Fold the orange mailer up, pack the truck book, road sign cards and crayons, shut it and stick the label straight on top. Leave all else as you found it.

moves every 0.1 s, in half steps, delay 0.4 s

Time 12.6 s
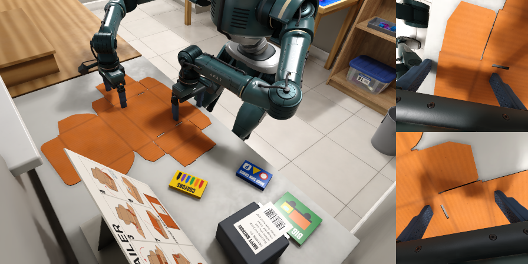C546 R431664451499600500437499578110e433602525 L499664435499600498428498431100e562614394

L495520495502500498500
L493514495507500492500
L491508496513500487506
L491502496520500479500
L490500494523498476505
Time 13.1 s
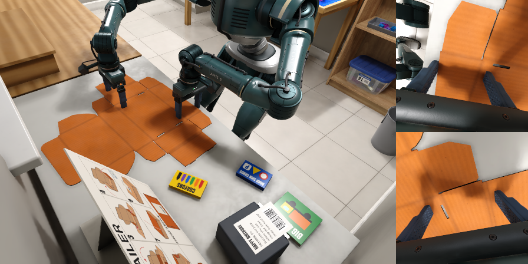C546 R431664451499600500437499578110e433602525 L499664436498600498428498431080e562614394

L490500494527498474500
L488498492528498471505
L488498492530498471500e467492509
L488498490532498470505e463478508
L486498491532498468500e459470509
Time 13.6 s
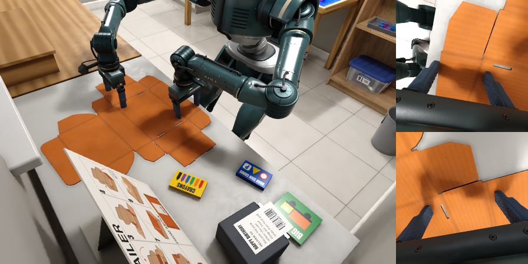C546 R431664451499600500437499578110e433602525 L499662436511599510428514432077e559614395

L489500494525498474500e461474511
L491506496513498487500e479488507
hold
L495510497
hold
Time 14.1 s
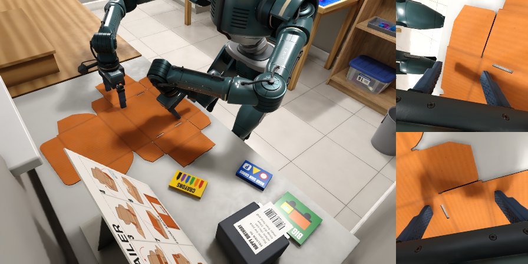C546 R431664451499600500438499578110e433602525 L497659434537586535438551441068e550609397

L498506498500500502527
L503494505495500505500e510480490
L506488509488500513530e520462481
L503494505478500523500
L498500500468500534500
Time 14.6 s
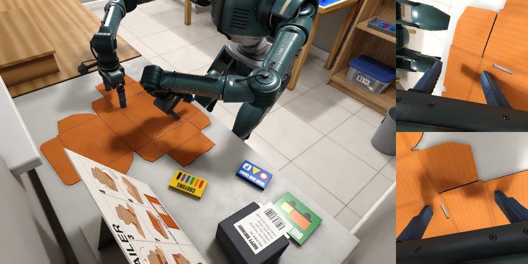C546 R431664451499600500438499578110e433602525 L497658434542582540441558443069e547607398

L498504498465500536500
L498504498468500534500
L498504500478500523500
L498504498487500513500
L498504498490500508500
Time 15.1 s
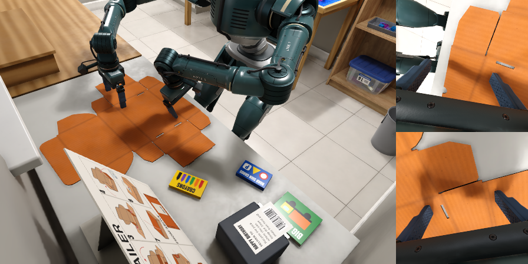C546 R431664451499600500438499578110e433603525 L498656435523595522432532434104e553601393

L500504498490500508500
L497504503492502510500e506516501
L494504510492506510500e503582516
L498504500490502508500e514642534
L504506489493494506500e519618533
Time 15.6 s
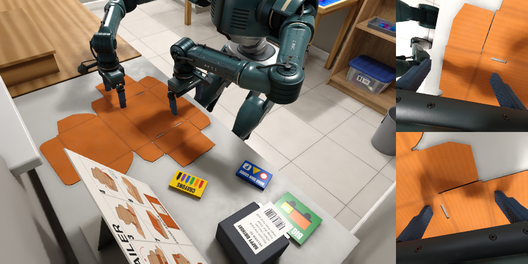C546 R431664451499600500438499578110e433602525 L498657436506600505428508431104e558598391

L504504489e512554518
Le503512503
hold
L498504498
L498518498
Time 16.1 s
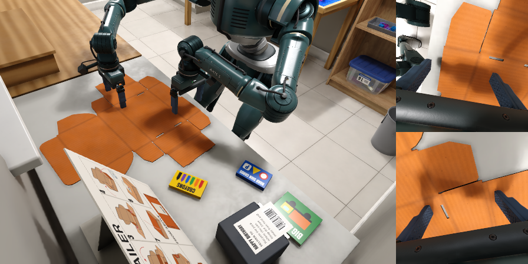C546 R431664451499600500438499578110e433602525 L498657436498600498428497431104e561619396

L497536497
L499542496
L500540498
L498526498
L498518498
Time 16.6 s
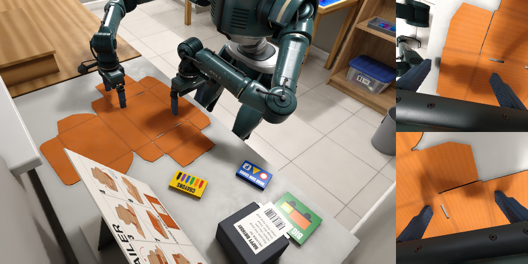C546 R431664451499600500438499578110e433602525 L498659435498600498428497431104e561621397

hold
hold
L498516498498500500472
hold
hold
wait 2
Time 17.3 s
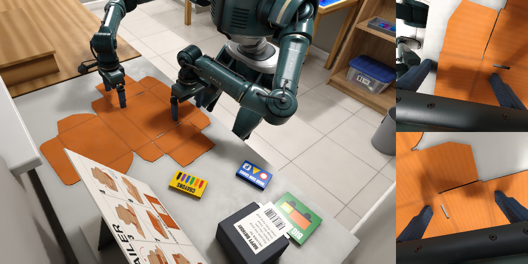C546 R431664451499600500438499578110e433602525 L498664435499600499428498431104e562624398

hold
L497516495502500498500
L497512495507500492500
L495508495513500485497
L495504495518500480500
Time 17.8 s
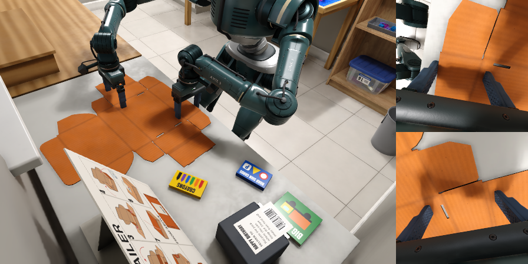C546 R431664451499600500437499578110e433602525 L498664436498600498428497431078e562624398

L495502495522500477495e480492502
L492500493527500474500e477476497
L492498493528500471500e470464494
L490498492530500469500e466460495
L490498492532500468493e465462499
